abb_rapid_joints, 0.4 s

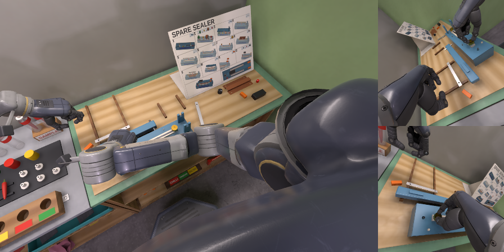R joints -9 36 -66 93 -6 -111 92, 407 49 108, 3 1 -100, 91 -42 3, 0, tips 14 37 124, 17 58 126, 6 44 75, -10 40 66, -21 39 59. L joints 33 72 -80 48 106 -77 -81, 578 173 135, 0 0 -100, 0 100 0, 8, tips 17 -30 106, 18 -63 107, 7 -43 74, -10 -40 66, -21 -39 59. Torso joints 618. Base. Head -30 60. Camera 89 -31 683, 43 -25 -87, -50 -87 0
T_ROB_R: MoveAbsJ [-8.5,36.4,-65.9,92.5,-6.1,-110.7,92.2], vmax, fine, tool0;
T_ROB_R: g_MoveTo 0.0;
T_ROB_R: Set_thumb [13.9,36.6,124.3];
T_ROB_R: Set_index [16.6,58.2,126.0];
T_ROB_R: Set_middle [6.4,43.9,74.7];
T_ROB_R: Set_ring [-10.1,39.9,65.7];
T_ROB_R: Set_little [-21.5,38.8,59.4];
T_ROB_L: MoveAbsJ [32.7,71.6,-79.8,48.2,106.2,-77.3,-80.7], vmax, fine, tool0;
T_ROB_L: g_MoveTo 8.3;
T_ROB_L: Set_thumb [17.2,-30.1,106.1];
T_ROB_L: Set_index [17.7,-63.3,107.3];
T_ROB_L: Set_middle [6.6,-43.4,73.6];
T_ROB_L: Set_ring [-9.6,-40.0,65.9];
T_ROB_L: Set_little [-21.0,-39.3,59.2];
Set_torso [618.4];
Set_base [0.0,0.0,0.0];
Set_head [-30.0,59.9];

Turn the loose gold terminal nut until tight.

T_ROB_R: MoveAbsJ [-8.5,37.2,-64.9,92.8,-4.2,-111.6,90.2], vmax, fine, tool0;
T_ROB_R: g_MoveTo 1.9;
T_ROB_R: Set_thumb [17.1,35.3,124.9];
T_ROB_R: Set_index [13.6,62.1,126.9];
T_ROB_R: Set_middle [6.4,43.9,74.6];
T_ROB_R: Set_ring [-10.3,39.8,66.3];
T_ROB_R: Set_little [-21.0,38.7,59.9];
T_ROB_L: MoveAbsJ [32.8,71.7,-79.7,48.4,106.3,-77.4,-80.5], vmax, fine, tool0;
T_ROB_L: Set_thumb [17.2,-29.9,105.4];
T_ROB_L: Set_index [18.2,-63.3,107.2];
T_ROB_L: Set_middle [6.6,-43.5,73.8];
T_ROB_L: Set_ring [-9.6,-40.0,66.0];
T_ROB_L: Set_little [-20.8,-39.3,59.2];
Set_torso [617.4];
Set_base [-0.2,-0.1,0.0];
